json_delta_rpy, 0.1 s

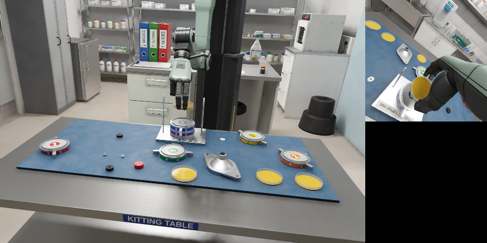R 470 177 166, 0 0 -100, 87 50 0, 75, tips 19 4 149, 31 98 150, 8 99 150, -14 49 72. Base. Camera 1317 778 510, -75 -53 -38, -59 81 4

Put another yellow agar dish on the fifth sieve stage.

{"arm": {"position": {"x": -0.5, "y": 0.0, "z": -11.5}, "grip": 0.52}}
